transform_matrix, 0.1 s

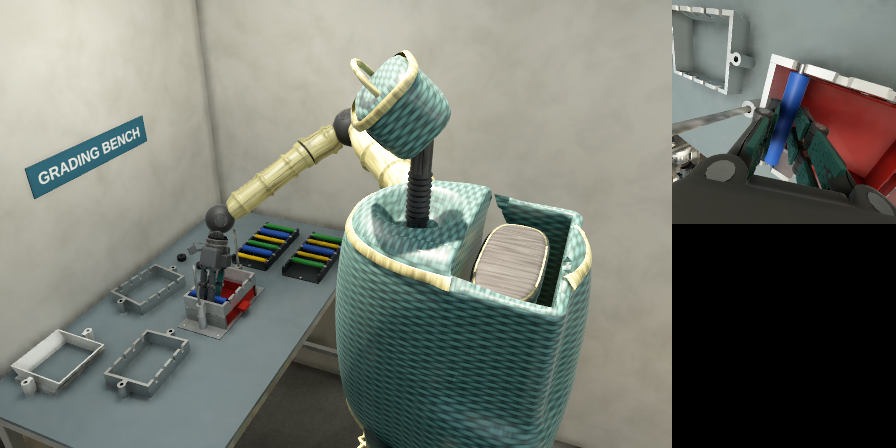R 718 -160 86, -2 42 -91, 5 -90 -42, 21. Base. Camera -201 869 1084, 38 -78 -50, -90 -43 -1
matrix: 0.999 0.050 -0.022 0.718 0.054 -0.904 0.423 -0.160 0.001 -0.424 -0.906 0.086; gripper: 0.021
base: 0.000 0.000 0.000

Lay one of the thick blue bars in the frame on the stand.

matrix: 0.998 0.050 -0.021 0.718 0.055 -0.905 0.423 -0.160 0.002 -0.423 -0.906 0.082; gripper: 0.015
